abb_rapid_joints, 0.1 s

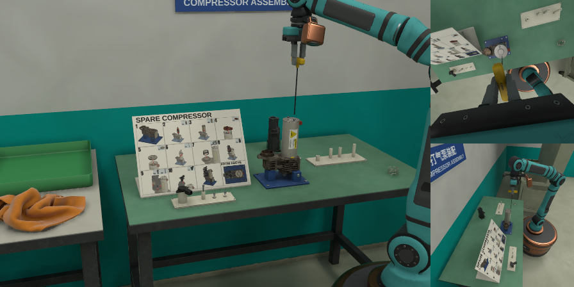R joints -23 -8 82 1 106 -147, 500 192 1205, -1 1 -100, -17 -99 -1, 17. Camera -814 1163 1444, 85 -42 -32, -44 -90 0
MoveAbsJ [-23.3,-7.8,81.7,0.7,106.3,-146.9], vmax, fine, tool0;
g_MoveTo 17.3;

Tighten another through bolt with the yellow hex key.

MoveAbsJ [-23.5,-8.2,83.5,0.3,105.3,-149.3], vmax, fine, tool0;
g_MoveTo 0.3;
